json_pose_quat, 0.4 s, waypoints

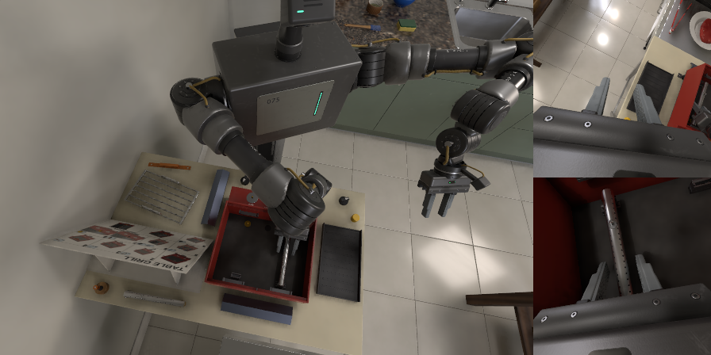R 442 -88 74, 53 -32 -79, -49 -87 2, 42. L 510 297 346, 60 -16 -79, -25 -97 0, 38. Base. Camera 576 -252 1027, -40 18 -90, 31 95 5
{"right": {"position": [0.442, -0.088, 0.074], "rotation": [0.092, 0.915, -0.235, 0.314], "gripper": 0.042}, "left": {"position": [0.510, 0.297, 0.346], "rotation": [0.042, 0.938, -0.119, 0.323], "gripper": 0.038}, "base": [0.000, 0.000, 0.000]}

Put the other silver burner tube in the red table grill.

{"right": {"position": [0.441, -0.089, 0.094], "rotation": [0.092, 0.915, -0.236, 0.314]}, "left": {"rotation": [0.039, 0.938, -0.118, 0.322]}}
